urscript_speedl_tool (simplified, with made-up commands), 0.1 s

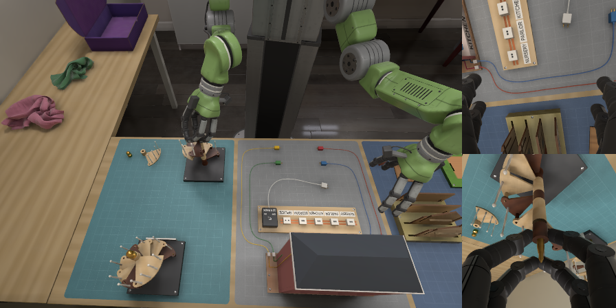R -126 551 417, -39 86 -34, 64 -1 -77, 12, tips 18 -12 146, 18 16 146, -18 4 146, -18 -7 146. L 404 595 269, -18 98 -9, 22 13 97, 126, tips 18 74 147, 18 -74 147, -18 -74 147, -18 74 147. Base. Camera 734, -2 84 54, 100 3 0

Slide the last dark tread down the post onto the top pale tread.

right: speedl(in_tool([0.015, 0.000, 0.014, 0.00, 0.00, 0.00]), a=5)
right: rq_move(255)
right: set_thumb([0.000, 0.000, 0.000])
right: set_index([0.000, 0.000, 0.000])
right: set_middle([0.000, 0.000, 0.000])
right: set_ring([0.000, 0.000, 0.000])
left: speedl(in_tool([0.000, 0.000, 0.000, 0.00, 0.00, 0.00]), a=5)
left: rq_move(0)
left: set_thumb([0.000, 0.000, 0.000])
left: set_index([0.000, 0.000, 0.000])
left: set_middle([0.000, 0.000, 0.000])
left: set_ring([0.000, 0.000, 0.000])
set_base([0.000, 0.000, 0.00])
